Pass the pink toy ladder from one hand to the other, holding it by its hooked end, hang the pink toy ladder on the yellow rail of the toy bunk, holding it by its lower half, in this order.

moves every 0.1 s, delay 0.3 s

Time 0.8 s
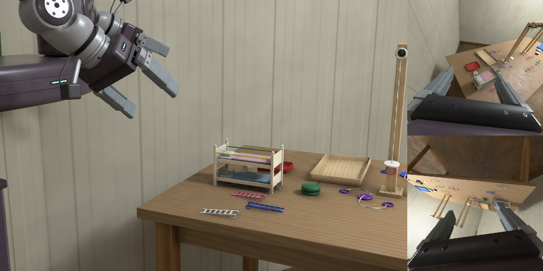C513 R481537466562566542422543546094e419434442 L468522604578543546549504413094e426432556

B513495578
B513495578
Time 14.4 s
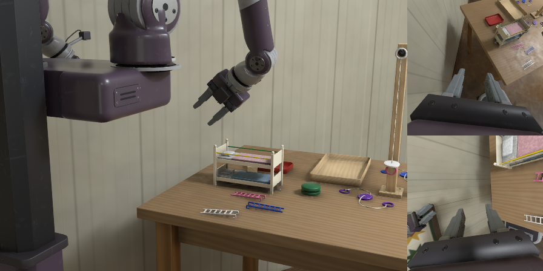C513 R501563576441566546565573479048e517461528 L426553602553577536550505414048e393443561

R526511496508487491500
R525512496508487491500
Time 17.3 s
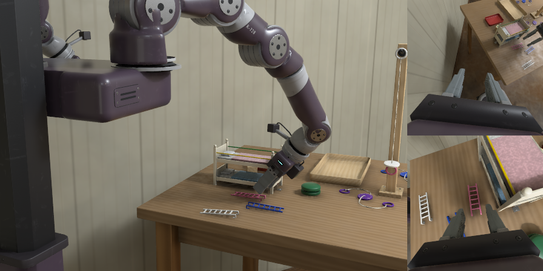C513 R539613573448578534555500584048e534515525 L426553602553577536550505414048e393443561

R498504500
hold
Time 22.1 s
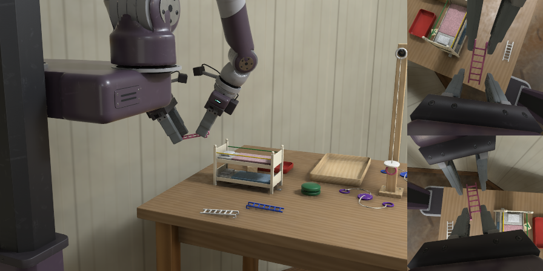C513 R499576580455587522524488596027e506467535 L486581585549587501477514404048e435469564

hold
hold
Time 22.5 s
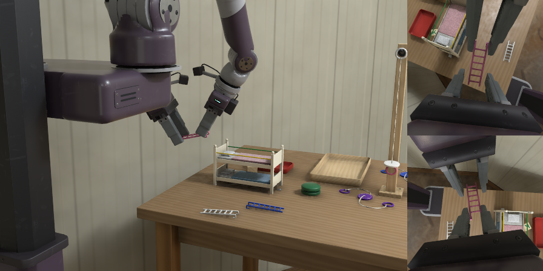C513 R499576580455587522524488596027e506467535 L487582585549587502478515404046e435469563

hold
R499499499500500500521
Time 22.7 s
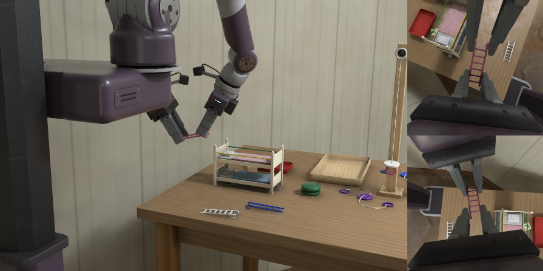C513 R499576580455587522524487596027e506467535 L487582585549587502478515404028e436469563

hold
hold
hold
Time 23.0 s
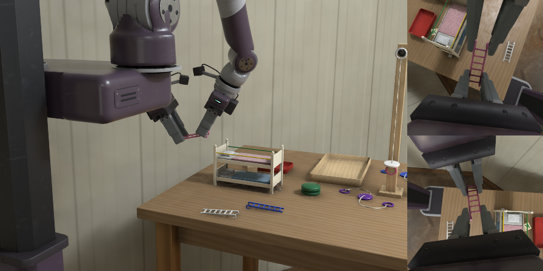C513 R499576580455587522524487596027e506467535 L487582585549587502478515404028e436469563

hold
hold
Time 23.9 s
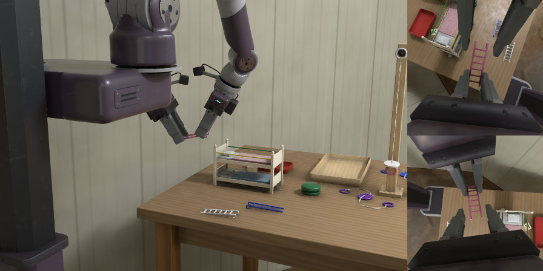C513 R499576580455587522524488596048e507467535 L487582585549587502478515403028e436469563

R529486478500508500500 L523507496501484507500
R529490478499508500500 L522508497503482505500e523509485
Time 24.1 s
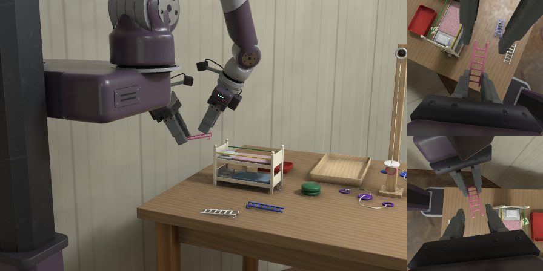C513 R503571578457587525529487595048e507464532 L489583585545589504483513402028e438469563

R526493479499507500500 L520507498504482503500e519512483
R523495481500506500500 L517507499505482501500e518513485
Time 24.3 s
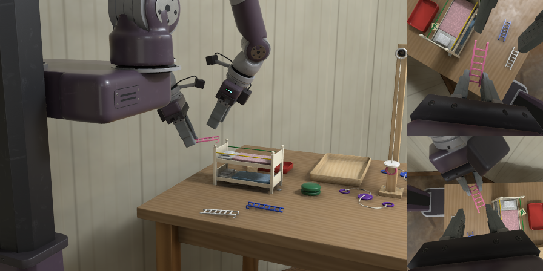C513 R509568574458586528535487593048e510461528 L495584584539592508492512401028e444470561

R520497483500506499500 L515507500506482499500e516514484
R516500485499505499500 L515507501507483497500e513515485
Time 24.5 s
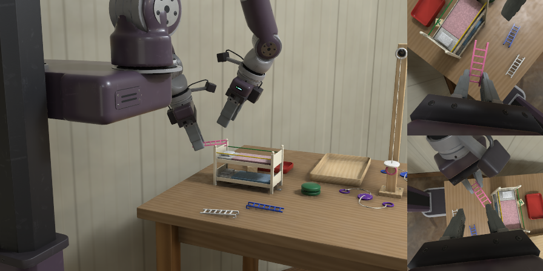C513 R516566570460586530540487591048e513459524 L500587584534593516506515401028e449472558

R511500489499503500500 L513507501507483495500
L512507501507483493500
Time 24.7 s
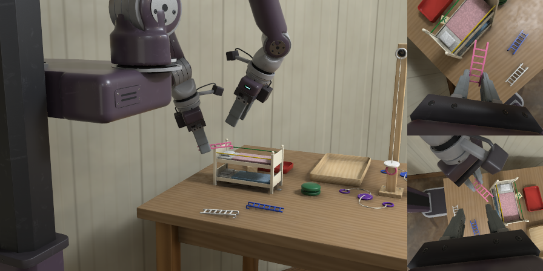C513 R521565566461586532544487589048e515458521 L503588583531592523519518403028e453474555

R499499499 L510507501506484492500
L509507501506484492500
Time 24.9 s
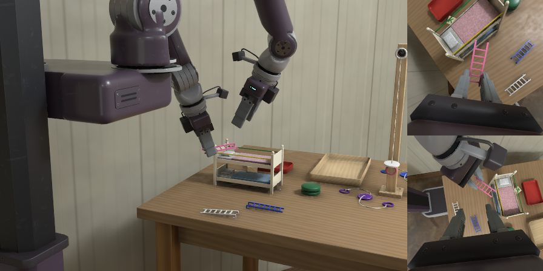C513 R525565563463587533547487587048e517457518 L507590584530590532531522408028e456477552

L508507501506485491500
L506508501506486489500
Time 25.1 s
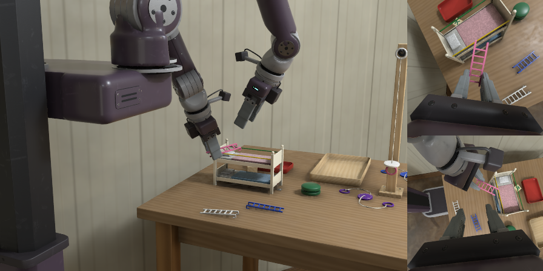C513 R526565562462586533548487587048e518458518 L509592584529587540544525414028e457482548

L505508501506486488500
L504507501506486488500
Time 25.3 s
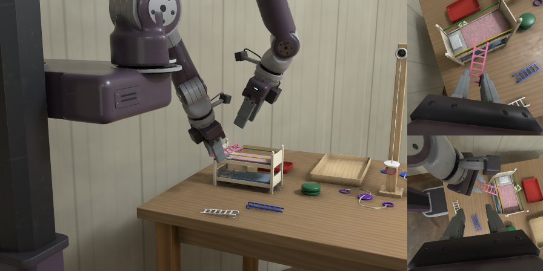C513 R526565562463587533548487587048e518458518 L512594584529583547555525421028e458487546

L503507501506487487500
L503507502505488486500
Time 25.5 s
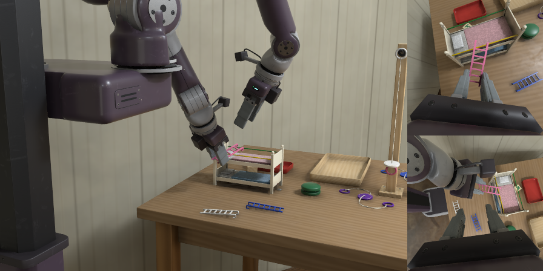C513 R526565562463587533548487587048e518458518 L513595585530580552563524426028e458492543

L502508502504489486500
L501508502505489485500
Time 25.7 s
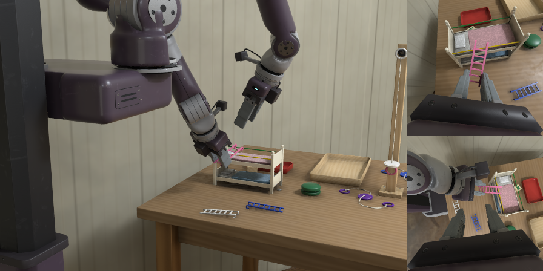C513 R526565562463587533548487587048e518458518 L514598585531573560575520437028e458497540

L500506501504491486500
L499505501503493489500
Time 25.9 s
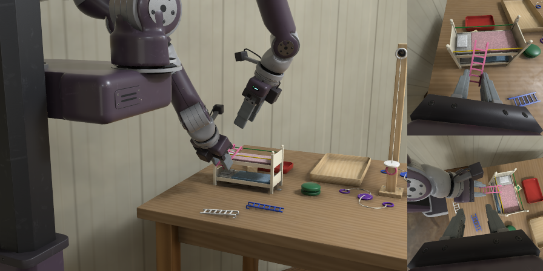C513 R526565562463587533548487587048e518458518 L515599585533569564580516442028e457502538

L499503501502496493500
hold
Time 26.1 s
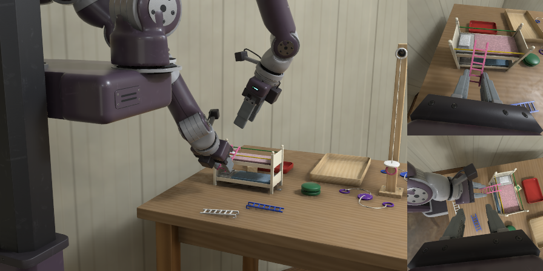C513 R526565562463587533548487587048e518458518 L516601586535562571587507451028e456508536

L499499499501500499500
L499499499
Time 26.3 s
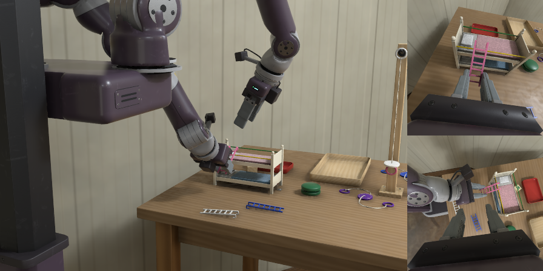C513 R526565562463587533548487587048e518458518 L516603586535558573590501456028e455513535

hold
hold
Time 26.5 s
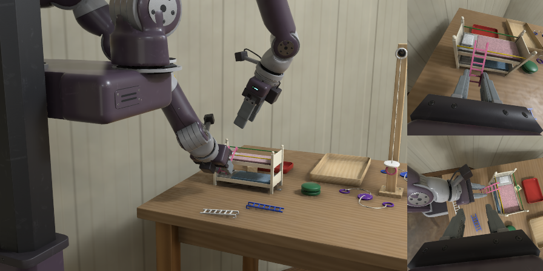C513 R526565562463587533548487587048e518458518 L516603586536557574590500456028e455514535

hold
hold
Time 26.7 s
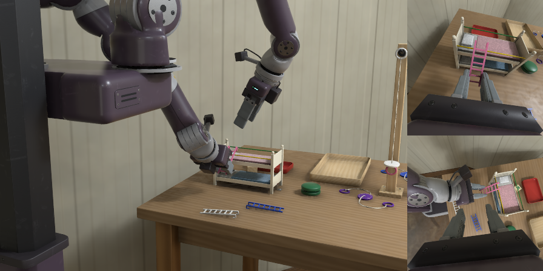C513 R526565562463587533548487587048e518458518 L516603586536557574590500456028e455514535

R498498500
hold
R498499499
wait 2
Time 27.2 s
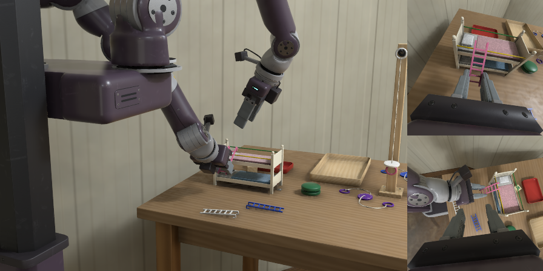C513 R526565563463587533548487587048e518457518 L516603586536557574590500456028e455514535

L501502504
L503505508500499500500
L502507507
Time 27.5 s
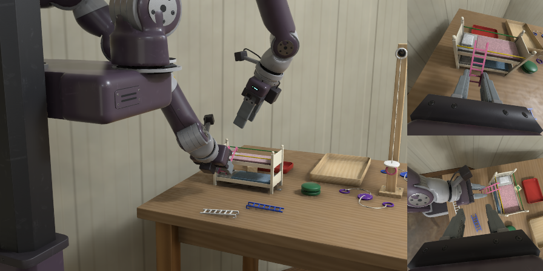C513 R525565562463587533548487587048e518457518 L516603586536557574590500456028e455514535

L501507504
L499506500
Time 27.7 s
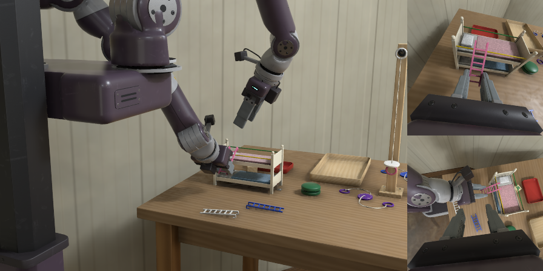C513 R525565562463587533548487587048e518457518 L517604588536557574590500456028e455515535

L498505497
L499499499
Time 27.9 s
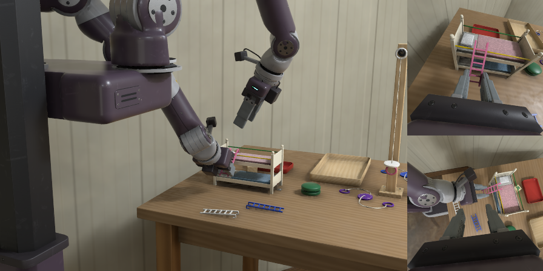C513 R526565562463587533548487587048e518457518 L517606589535557574590501457028e455518536

L499496501
hold
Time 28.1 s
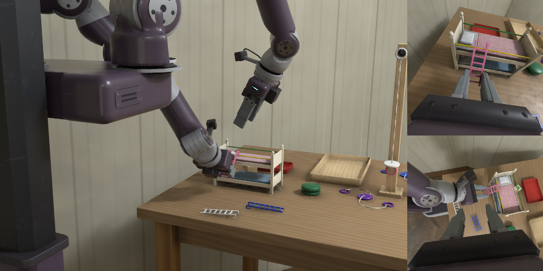C513 R525565562463587533548487587048e518457518 L517607589535557575590500457028e455519536

hold
hold
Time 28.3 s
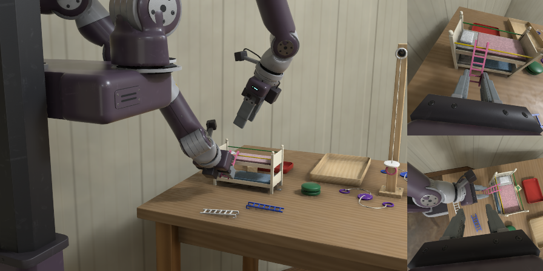C513 R525565562463587533548487587048e518457518 L518606589536556574590500457028e455520536

hold
hold
Re499501499 Le501500500
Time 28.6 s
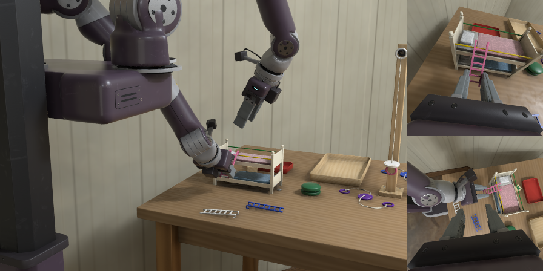C513 R525565562463587533548487587048e518457518 L517606589535557574590500457028e455519536

R499498500e497503498 Le501499501
Re496503497 L499498500e501499500
Re497503497 Le501500499
Re498502498 Le501501499
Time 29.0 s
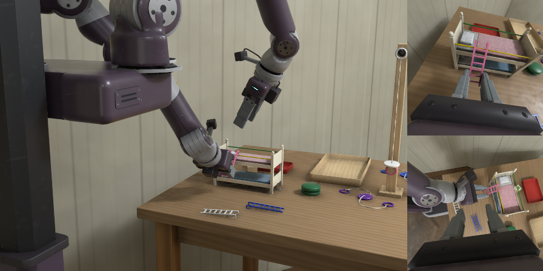C513 R526565562463587533548487587048e518458517 L517607589535557574590500457028e455519536

hold
Re500501500 Le501501499
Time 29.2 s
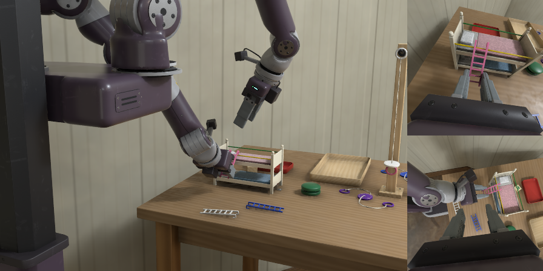C513 R526565562463587533548487587048e517458517 L517606589535557574590500457028e455519536

R498499499
hold
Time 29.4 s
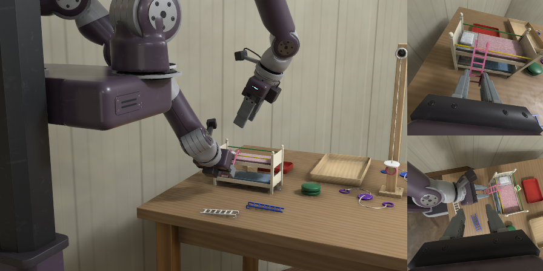C513 R526565562463587533548487587048e516459516 L518606589535557574590500457028e455519536

hold
hold
hold
